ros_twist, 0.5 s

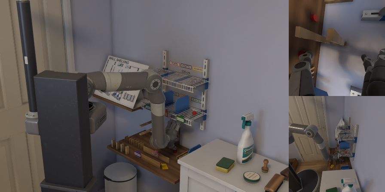R 690 -351 118, 94 -19 -28, 27 -6 96, 152, tips 0 -89 177, 30 125 157, 0 90 178, -30 124 157. Base. Camera -1366 -697 1131, 91 25 -34, 26 -97 0

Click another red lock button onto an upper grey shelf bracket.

twist: {linear: {x: -0.114, y: -0.025, z: -0.009}, angular: {x: 0.12, y: 0.38, z: -0.09}}
gripper: {position: 0.152}
thumb: {thumb_x: 0.000, thumb_y: -0.008, thumb_z: -0.004}
index: {index_x: 0.000, index_y: 0.000, index_z: 0.000}
middle: {middle_x: 0.000, middle_y: 0.000, middle_z: 0.000}
ring: {ring_x: 0.000, ring_y: 0.000, ring_z: 0.000}
cmd_vel: {linear: {x: 0.000, y: 0.000}, angular: {z: 0.000}}
